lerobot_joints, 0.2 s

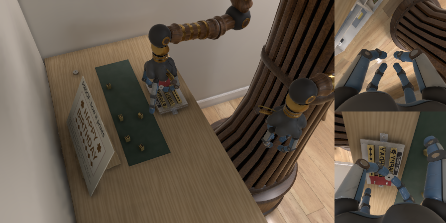R joints -26 -7 15 114 2 -107 53, 472 -176 887, 0 1 -100, 75 -67 0, 17, tips 0 -18 161, 120 0 175, -1 19 161, -115 0 177. L joints -5 -50 1 137 1 -87 94, 177 241 874, 0 0 -100, -1 -100 0, 34, tips 0 27 179, 27 0 179, 0 -27 178, -27 0 179. Torso joints 557. Base. Camera 826 638 1844, -27 -57 -78, -91 42 0
{"right_j1.pos": -25.8, "right_j2.pos": -6.9, "right_j3.pos": 15.1, "right_j4.pos": 114.0, "right_j5.pos": 2.2, "right_j6.pos": -107.1, "right_j7.pos": 53.2, "right_grip.pos": 9, "right_thumb_x.pos": 0.0, "right_thumb_y.pos": -18.0, "right_thumb_z.pos": 161.1, "right_index_x.pos": 119.5, "right_index_y.pos": 0.2, "right_index_z.pos": 175.2, "right_middle_x.pos": -1.3, "right_middle_y.pos": 18.6, "right_middle_z.pos": 161.3, "right_ring_x.pos": -115.1, "right_ring_y.pos": -0.3, "right_ring_z.pos": 177.0, "left_j1.pos": -5.0, "left_j2.pos": -49.9, "left_j3.pos": 1.3, "left_j4.pos": 137.5, "left_j5.pos": 1.2, "left_j6.pos": -87.4, "left_j7.pos": 93.6, "left_grip.pos": 17, "left_thumb_x.pos": 0.0, "left_thumb_y.pos": 26.9, "left_thumb_z.pos": 178.8, "left_index_x.pos": 26.5, "left_index_y.pos": 0.0, "left_index_z.pos": 178.6, "left_middle_x.pos": 0.0, "left_middle_y.pos": -26.6, "left_middle_z.pos": 178.5, "left_ring_x.pos": -27.1, "left_ring_y.pos": 0.1, "left_ring_z.pos": 179.3, "t1.pos": 557.4, "forward.pos": 0.0, "left.pos": 0.0, "turn_left.pos": 0.0}

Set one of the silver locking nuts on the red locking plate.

{"right_j1.pos": -24.9, "right_j2.pos": -8.4, "right_j3.pos": 20.8, "right_j4.pos": 115.2, "right_j5.pos": 3.5, "right_j6.pos": -107.2, "right_j7.pos": 39.7, "right_grip.pos": 1, "right_thumb_x.pos": 0.0, "right_thumb_y.pos": -2.8, "right_thumb_z.pos": 149.3, "right_index_x.pos": 115.5, "right_index_y.pos": 0.2, "right_index_z.pos": 177.2, "right_middle_x.pos": -0.3, "right_middle_y.pos": -6.1, "right_middle_z.pos": 141.5, "right_ring_x.pos": -115.1, "right_ring_y.pos": -0.3, "right_ring_z.pos": 176.8, "left_j1.pos": -5.0, "left_j2.pos": -49.9, "left_j3.pos": 1.3, "left_j4.pos": 137.5, "left_j5.pos": 1.1, "left_j6.pos": -87.5, "left_j7.pos": 93.6, "left_grip.pos": 18, "left_thumb_x.pos": 0.0, "left_thumb_y.pos": 27.1, "left_thumb_z.pos": 178.6, "left_index_x.pos": 26.7, "left_index_y.pos": 0.0, "left_index_z.pos": 178.6, "left_middle_x.pos": 0.0, "left_middle_y.pos": -27.3, "left_middle_z.pos": 178.8, "left_ring_x.pos": -27.4, "left_ring_y.pos": 0.0, "left_ring_z.pos": 178.8, "t1.pos": 557.2, "forward.pos": 0.1, "left.pos": 0.1, "turn_left.pos": 0.0}
